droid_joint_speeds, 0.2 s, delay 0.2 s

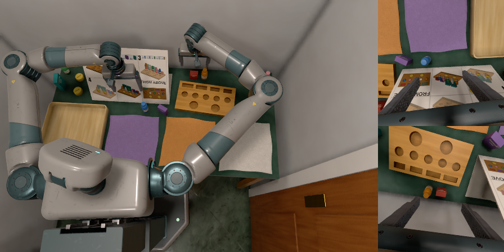R joints 99 53 -92 103 -93 87 -124, 647 -326 184, 20 -1 -98, 8 100 0, 111. L joints 96 17 -85 107 -83 94 -89, 522 -5 178, 0 0 -100, 0 100 0, 114. Torso joints 631. Base. Camera -30 -275 1161, 34 -1 -94, -3 -100 0

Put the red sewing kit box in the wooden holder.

[-0.08, 0.00, -0.02, -0.02, -0.07, -0.07, 0.00, 0.30, 0.00, 0.50, 0.07, 0.19, 0.03, 0.07, -0.26, 0.24, 0.000, 0.000, 0.000, 0.00]
